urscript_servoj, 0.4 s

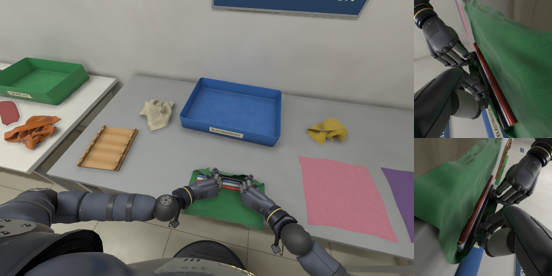R joints -18 38 -34 123 -7 -17 -48, 399 -107 40, 91 -3 -42, 4 100 0, 0, tips 15 45 122, 21 56 125, 4 55 124, -12 53 122, -27 54 109. L joints 23 46 -82 120 -43 -35 7, 405 44 38, 91 -4 -42, 4 100 0, 0, tips 15 -45 122, 21 -56 125, 4 -55 124, -13 -53 122, -28 -55 109. Torso joints 786. Base. Head 10 52. Camera 124 13 641, 60 11 -79, 17 -98 0
servoj([-0.3192, 0.6570, -0.5906, 2.1541, -0.1242, -0.2940, -0.8359]) # right
rq_move(255) # right
set_thumb([0.015, 0.045, 0.122]) # right
set_index([0.021, 0.056, 0.125]) # right
set_middle([0.004, 0.055, 0.124]) # right
set_ring([-0.012, 0.053, 0.122]) # right
set_little([-0.027, 0.054, 0.109]) # right
servoj([0.3927, 0.7977, -1.4333, 2.1013, -0.7448, -0.6177, 0.1171]) # left
rq_move(255) # left
set_thumb([0.015, -0.045, 0.122]) # left
set_index([0.021, -0.056, 0.125]) # left
set_middle([0.004, -0.055, 0.124]) # left
set_ring([-0.013, -0.053, 0.122]) # left
set_little([-0.028, -0.055, 0.109]) # left
set_torso([0.786])
set_base([0.000, 0.000, 0.0000])
set_head([0.1754, 0.9092])

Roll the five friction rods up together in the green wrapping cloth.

servoj([-0.4203, 0.5791, -0.5212, 2.1070, -0.2439, -0.1397, -0.8827]) # right
set_thumb([0.017, 0.055, 0.118]) # right
set_index([0.021, 0.048, 0.122]) # right
set_middle([0.004, 0.053, 0.123]) # right
set_ring([-0.013, 0.053, 0.122]) # right
set_little([-0.027, 0.055, 0.109]) # right
servoj([0.2802, 0.7826, -1.3775, 2.0597, -1.0200, -0.5933, 0.2193]) # left
set_thumb([0.017, -0.054, 0.118]) # left
set_index([0.020, -0.049, 0.122]) # left
set_middle([0.004, -0.054, 0.123]) # left
set_base([0.000, 0.000, -0.0001])
set_head([0.1768, 0.9088])
